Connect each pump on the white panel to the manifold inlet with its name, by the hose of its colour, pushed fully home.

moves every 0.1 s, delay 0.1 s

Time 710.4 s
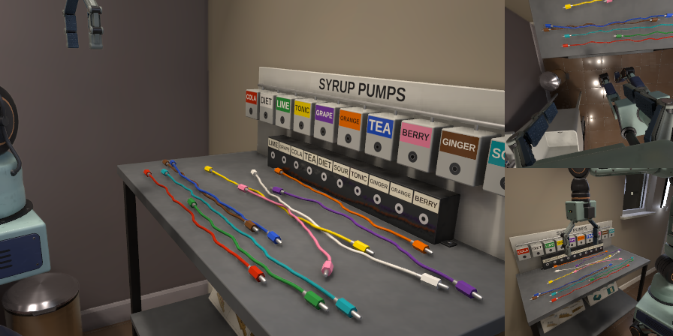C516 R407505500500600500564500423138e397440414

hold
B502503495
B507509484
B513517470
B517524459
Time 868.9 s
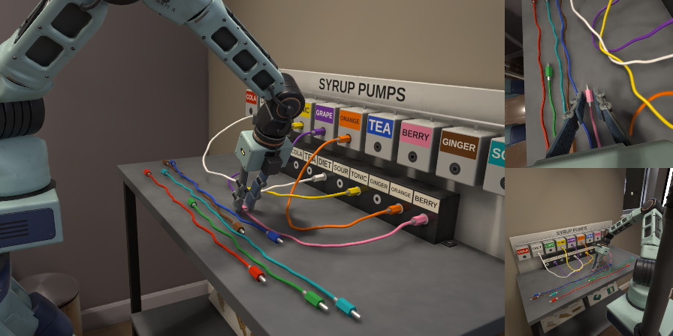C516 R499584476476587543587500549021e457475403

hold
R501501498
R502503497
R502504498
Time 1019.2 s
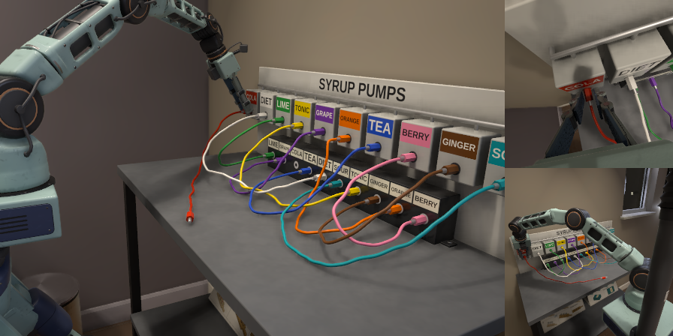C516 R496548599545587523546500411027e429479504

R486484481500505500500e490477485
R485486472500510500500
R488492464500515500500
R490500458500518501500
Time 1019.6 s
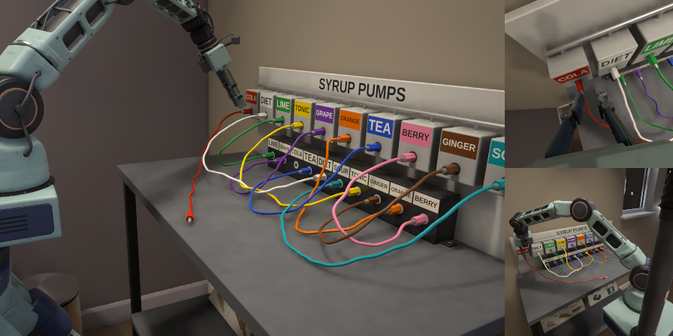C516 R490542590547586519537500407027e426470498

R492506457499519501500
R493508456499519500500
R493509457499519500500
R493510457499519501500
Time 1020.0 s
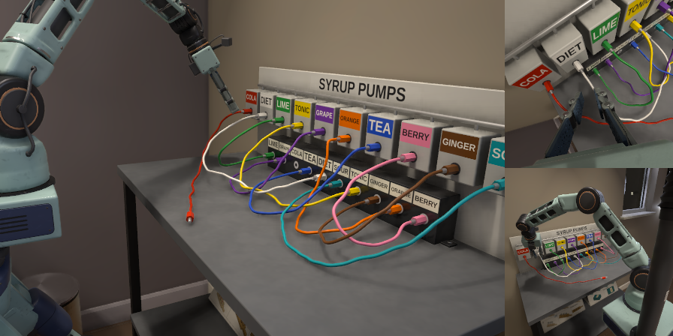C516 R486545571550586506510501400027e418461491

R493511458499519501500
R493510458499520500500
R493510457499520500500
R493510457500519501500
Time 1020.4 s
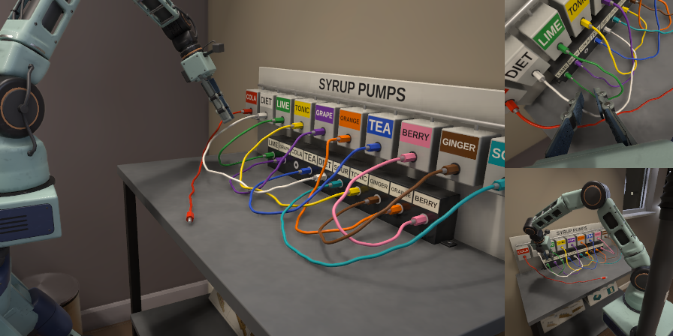C516 R483549552549586491481500402027e414456487

R494510457500519501500
R493510457499519500500
R493510457499519500500
R494510457499519500500
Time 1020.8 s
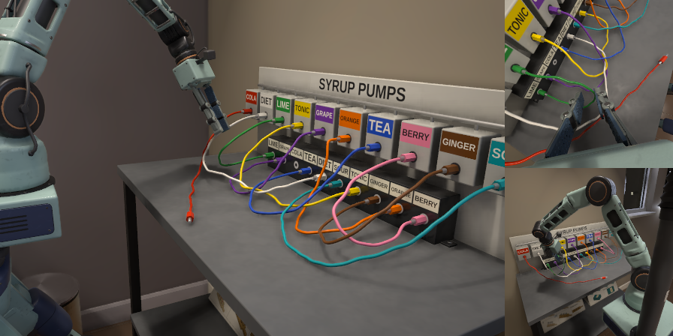C516 R480553534545587477454501411027e411453482

R494510456500519501500
R494510456500519501500
R494509457499519500500
R495509457499520500500
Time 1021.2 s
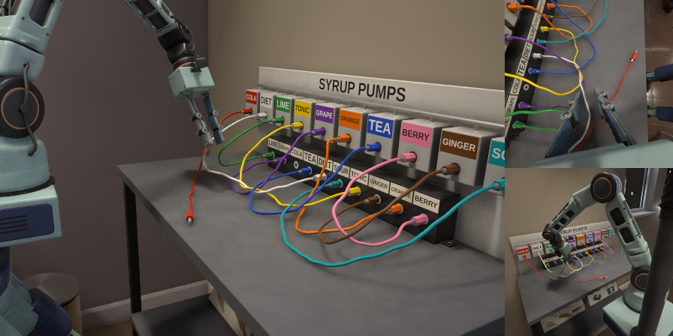C516 R477558515536587466431501428027e410450478

R494509457500519500500
R495509456500519500500
R494509456500519501500
R495509456499519501500
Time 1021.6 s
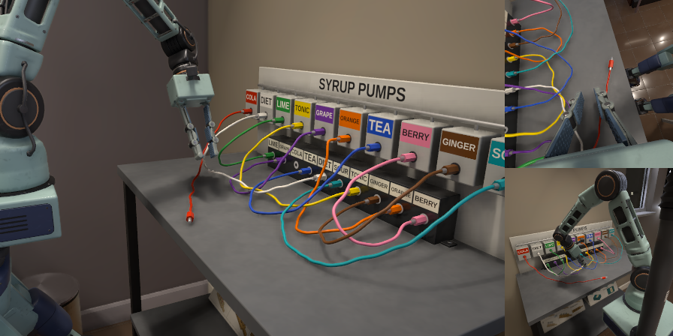C516 R474562496525587457413501451027e410449474

R495508457499519500500
R494509456500519500500
R496512461500517500500
R496514468499515500500
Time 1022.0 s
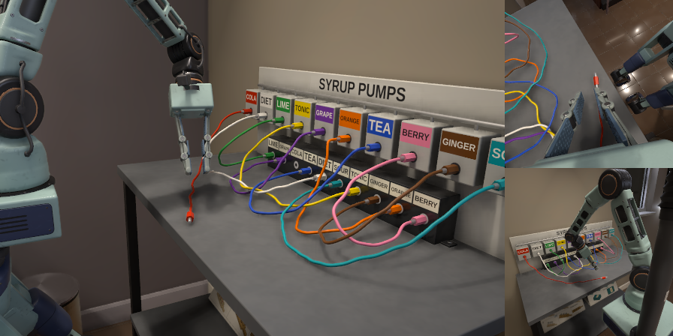C516 R471566477512587452403500477027e411447470

R498515480499510500500
R499513491500505500500
R500509497
R500505500
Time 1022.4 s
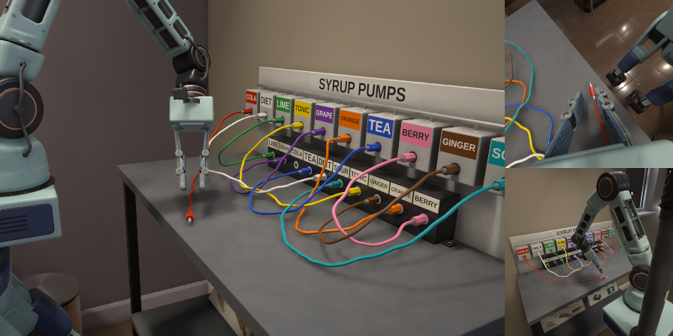C516 R470572469505587450401500490027e415449471

R500502500
hold
hold
R498506497
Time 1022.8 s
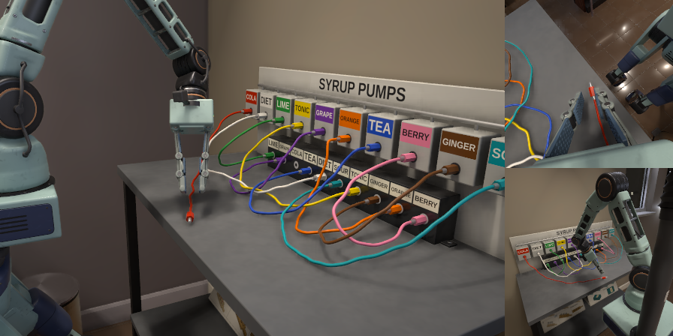C516 R470573469505587450401500490027e415449472

R497513493501499500500
R497520492
R498523494e511506507
R499520497500499500500
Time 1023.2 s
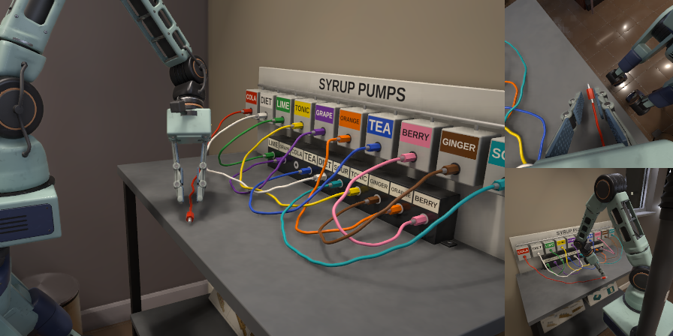C516 R469579467506587451401500489027e417450473

R500515499
R499510501
R500506501
R500503500
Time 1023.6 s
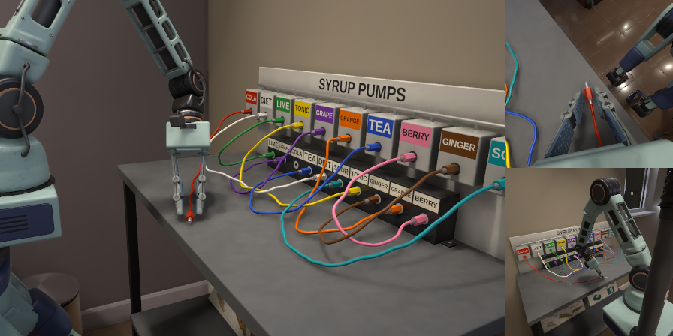C516 R469585466506587451401500488027e420453476

hold
hold
R500500500500500500473
hold
hold
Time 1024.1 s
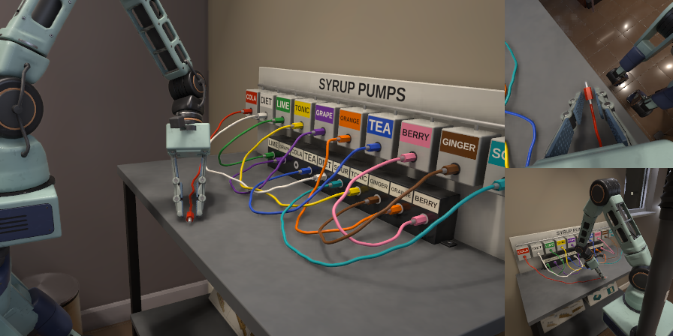C516 R469586466506587451401500488026e421453477

hold
hold
hold
hold
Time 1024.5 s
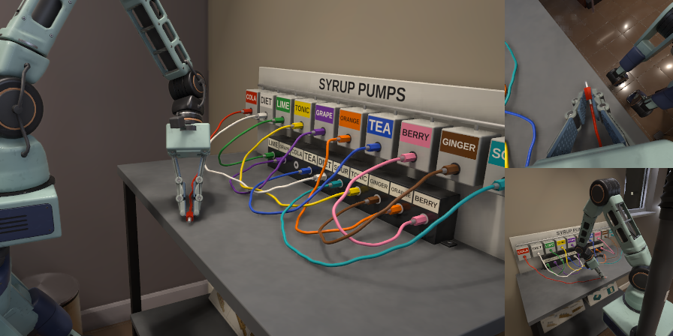C516 R469586466506587451401500488014e421453477

hold
R500492501500499500500
R501483502500497500500
R501476503500493500500
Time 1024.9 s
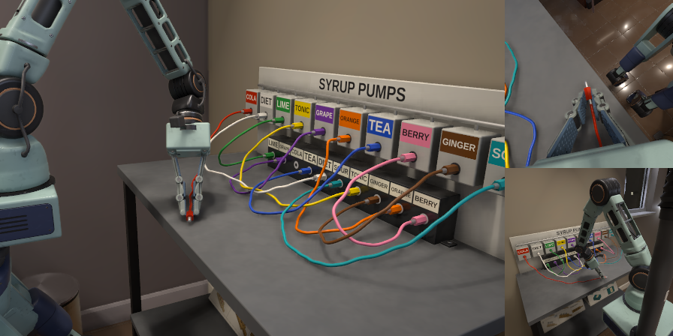C516 R469585467506587451401500488014e420453476

R503474506500488500500
R505473512500484500500
R508473516499482501500
R511476520499482500500
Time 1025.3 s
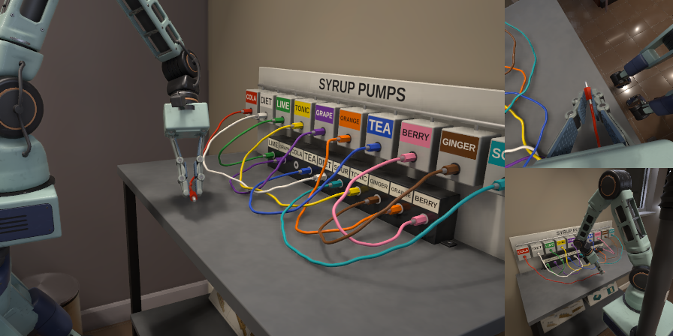C516 R470574470515587453404501471014e413447468

R513481523500482500500
R513484525500482500500
R514486526500482500500
R515488527500481500500
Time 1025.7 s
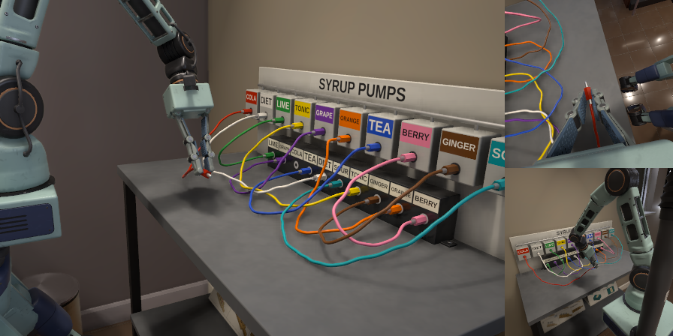C516 R476564479526587459416500446014e409445465

R515490527500482500500
R516491528500481499500
R516492527500482499500
R516491527501482500500
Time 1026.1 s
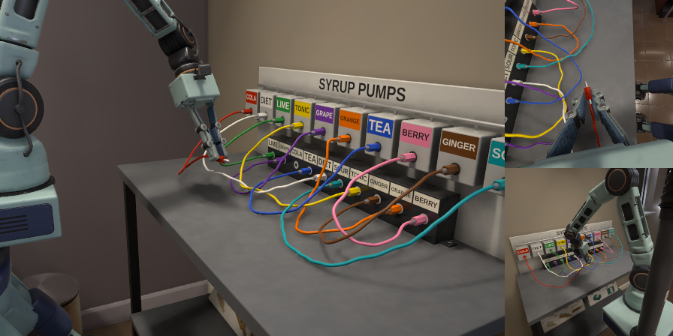C516 R483560491537587467434500425014e408445465

R516490527500481500500
R516491526500482500500
R516491527500482500500
R516490527501481500500
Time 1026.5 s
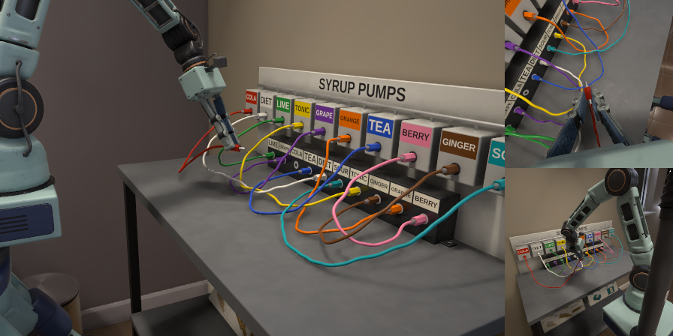C516 R490556502545587478457499410014e409445465

R516489526501481499500
R515488525500482499500
R516488526500482500500
R516488526501482500500
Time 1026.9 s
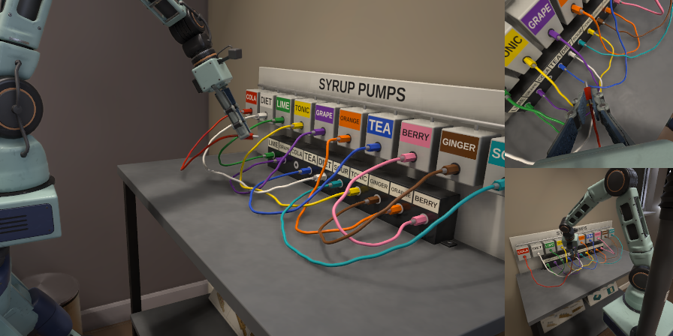C516 R497551514549587492484499401014e411446465

R517487526501481500500
R516488526500482500500
R516489525500482500500
R517489526500481499500
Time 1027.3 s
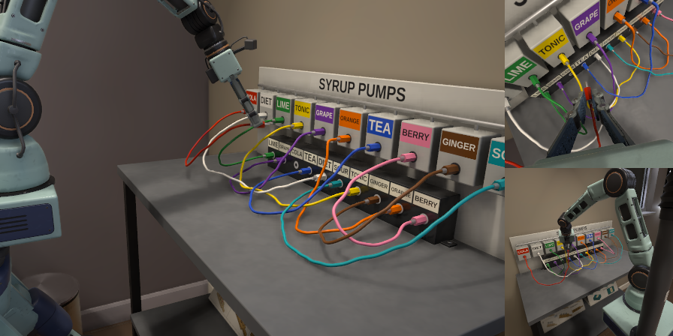C516 R504546525549587505511500401014e415447465

R517490526501482499500
R518497527501482500500
R518507525500483500500
R515527518500488500500
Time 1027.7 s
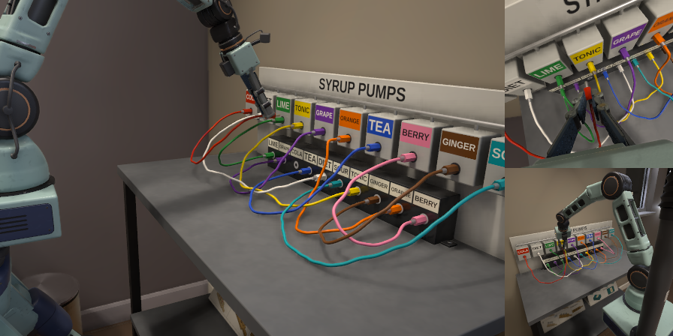C516 R512542537546587519538500407014e422450466

R510543509
R507551500
R506550492
R507544486
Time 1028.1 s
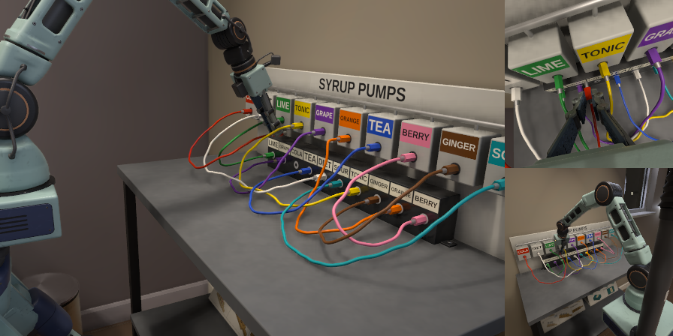C516 R518558541544587523547500412013e432456471

R509536483
R507525487
R504517493
R502510497
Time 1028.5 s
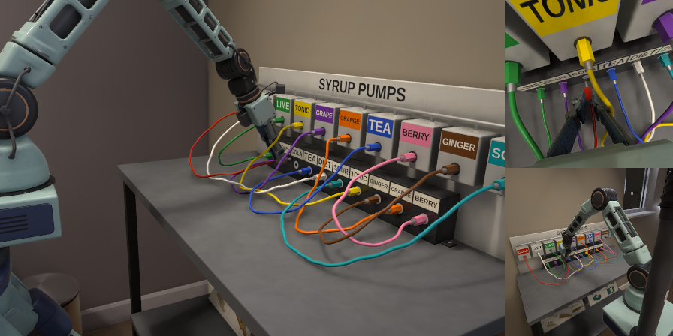C516 R521574536544587524547500412013e437460474

hold
R500502499
hold
hold
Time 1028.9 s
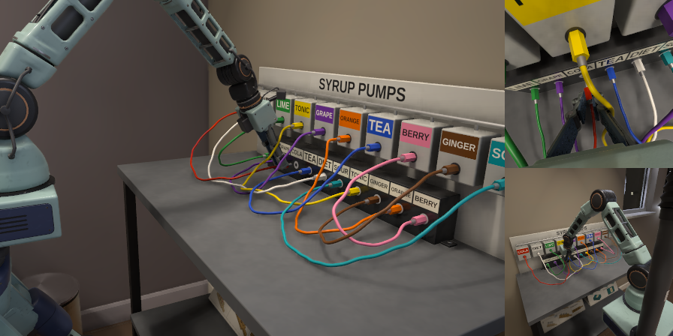C516 R521577535544587523547500412013e438462475

hold
R501501502
R503502504
R504502504
R505501503
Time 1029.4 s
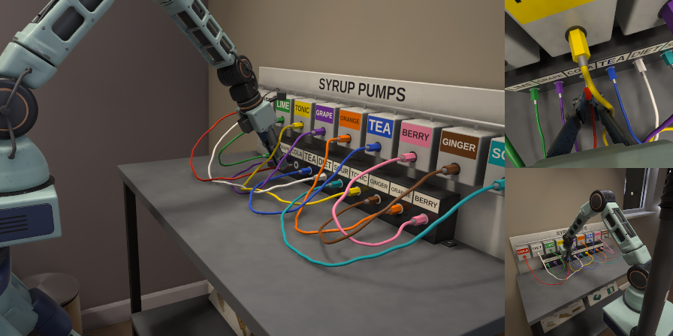C516 R522577535544587523547500412013e439462475

R504500503501499500500
R504500503
R505500503
R506500503
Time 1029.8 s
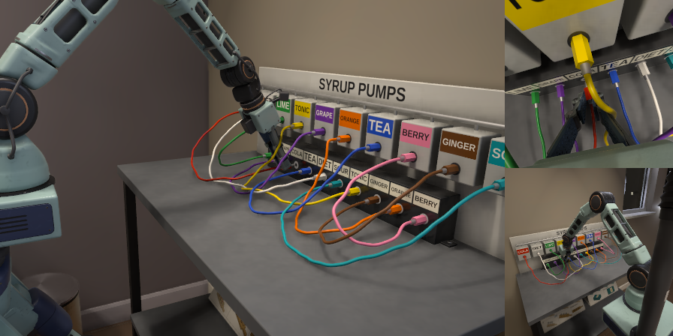C516 R524577537544587524548500412013e440463475

R507500503
R508500504
R510500505
R511500506
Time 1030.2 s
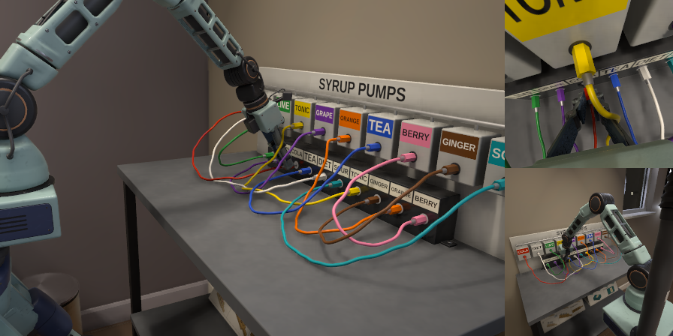C516 R526577538544587524548500412014e442465476

R513500508
R514499509
R517499510
R519499511
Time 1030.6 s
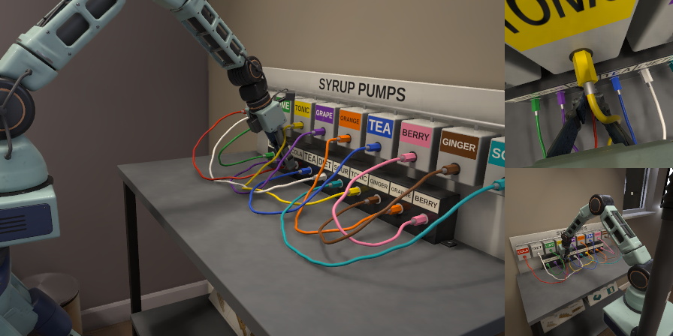C516 R527577539543587524547501412014e444467476

R519499511
hold
R513500508
R508500505
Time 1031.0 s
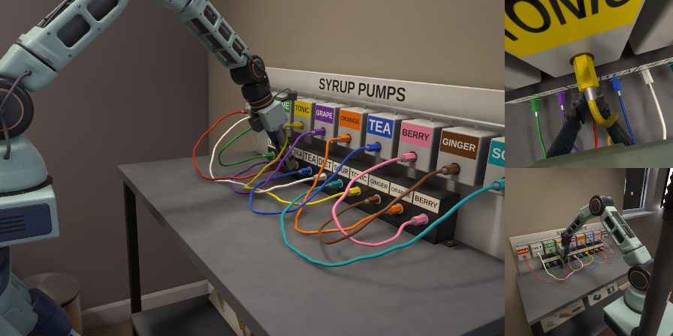C516 R528577539541588523548501412013e445468476

R505500503
R504500502
R503500502
hold
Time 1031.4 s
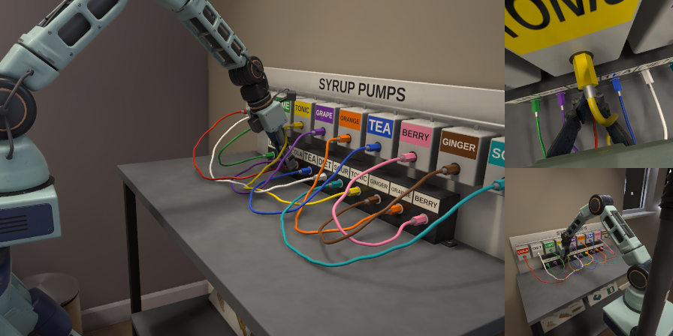C516 R528577539543587524548501412013e444466476

hold
R502500501500500499510
R501501500500500500507
R500501499
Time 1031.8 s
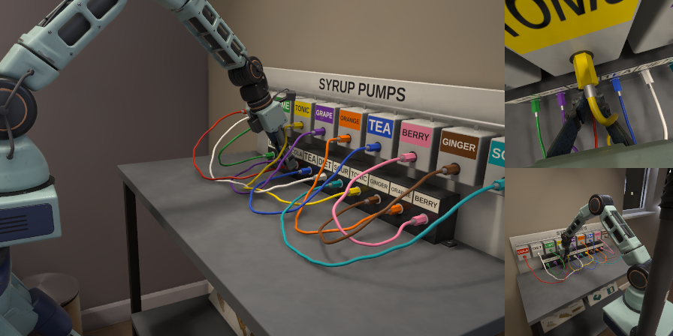C516 R528578539543587524547501412017e443466476

R499501499
R499502500500499499500
R499503500
hold
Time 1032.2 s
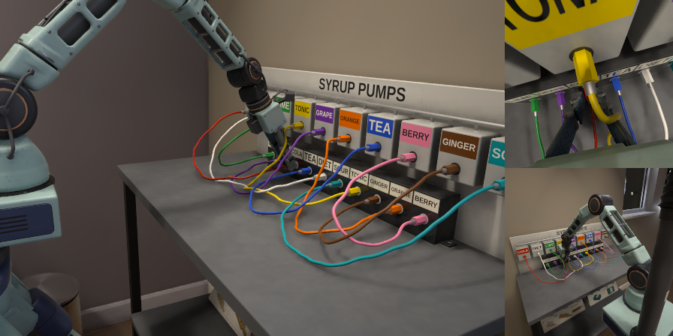C516 R527578539544587524548500412021e443466476

hold
R501500499500500500479
hold
R500500500
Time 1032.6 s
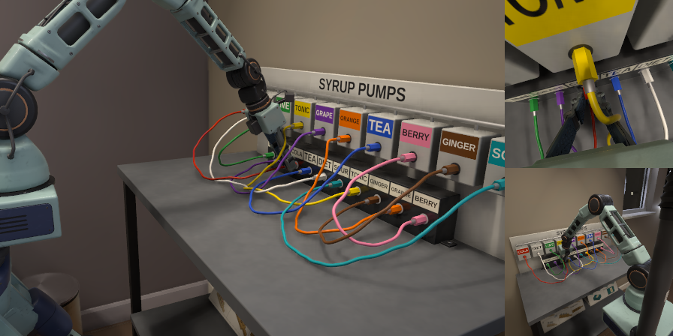C516 R527578538544587524548500412015e443466477

hold
hold
hold
R501500500
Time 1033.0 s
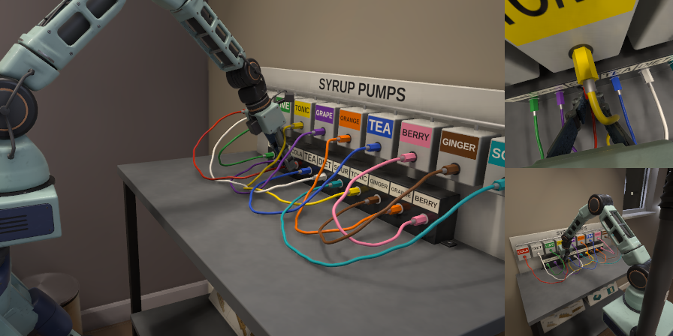C516 R527578538544587524548500412014e443466477

R503499502
R507499504
R510499505
R513498507
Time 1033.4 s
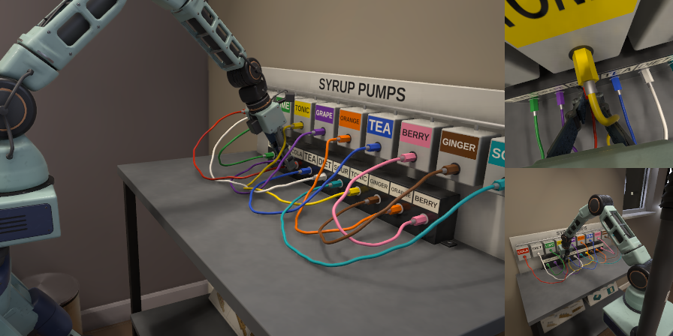C516 R527578538543587523548500412013e443466477

R516498509
R519498511
hold
R517499509
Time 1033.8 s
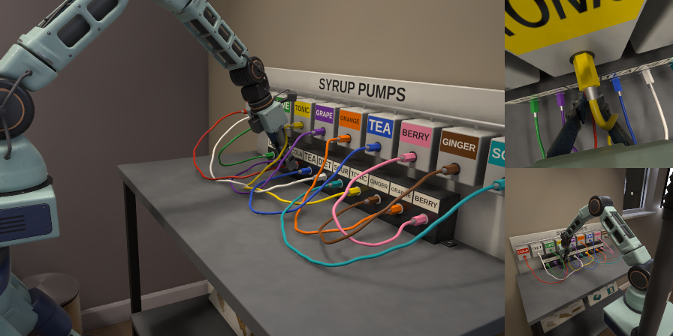C516 R528578539542588523547500412013e445468477

R512500506
R508500504
R505500502
R503500501
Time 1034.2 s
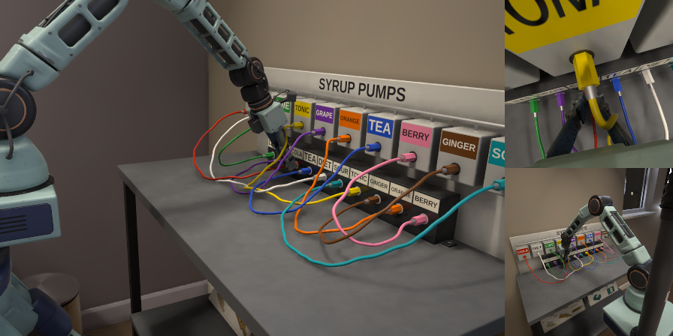C516 R528578539543587523548500412013e444467477

hold
hold
R501500500500500499513
R499499499
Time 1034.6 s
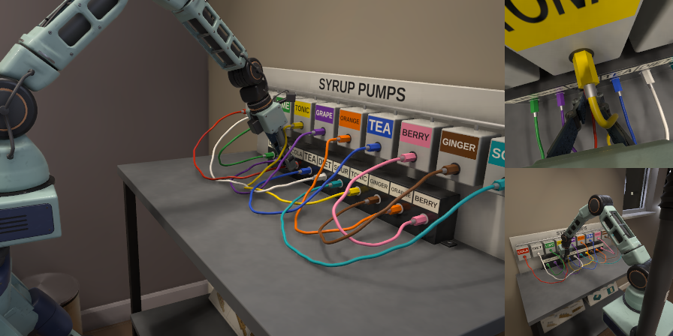C516 R528578539543587524548500412013e444467477

R495494497
R491487495
R487479492
R483473490
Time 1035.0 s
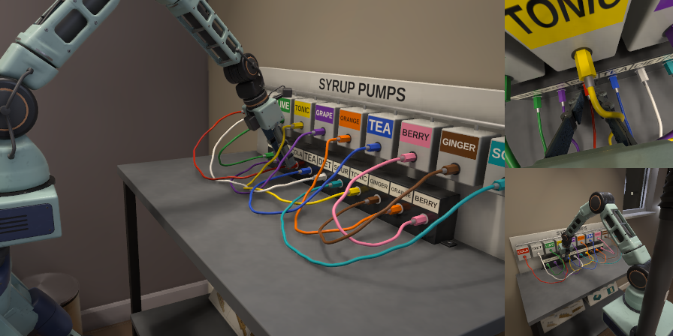C516 R525574537544586524548500412027e441464476

R479467488
R476463486
R473461485500500501500
R473463485
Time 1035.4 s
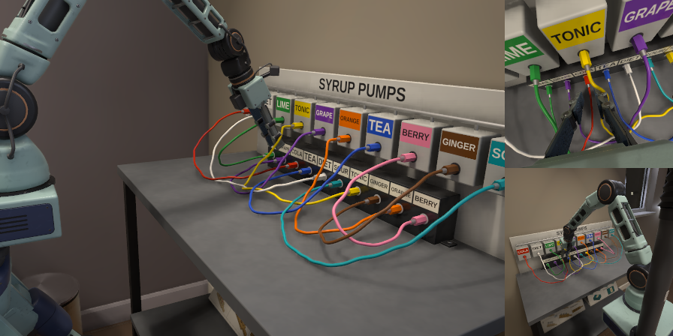C516 R515559532545586524548500412027e430454468

R472464484
R471465483
R473470485
R477476488
